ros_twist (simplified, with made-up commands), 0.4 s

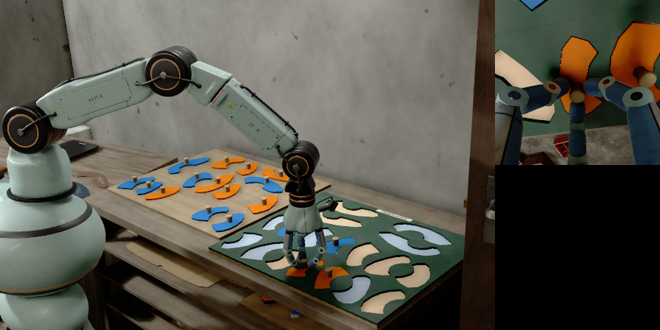R 336 -533 35, 0 1 -100, -65 -76 0, 19, tips 0 -18 147, 15 8 147, -15 9 147. Base. Camera -696 -1478 817, 63 69 -36, 72 -69 -6

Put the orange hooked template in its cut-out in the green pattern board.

twist: {linear: {x: 0.024, y: 0.037, z: 0.080}, angular: {x: 0.00, y: 0.00, z: 0.00}}
gripper: {position: 0.026}
thumb: {thumb_x: 0.000, thumb_y: -0.009, thumb_z: 0.001}
index: {index_x: 0.008, index_y: 0.003, index_z: 0.000}
middle: {middle_x: -0.009, middle_y: 0.004, middle_z: 0.000}
cmd_vel: {linear: {x: 0.000, y: 0.000}, angular: {z: 0.000}}
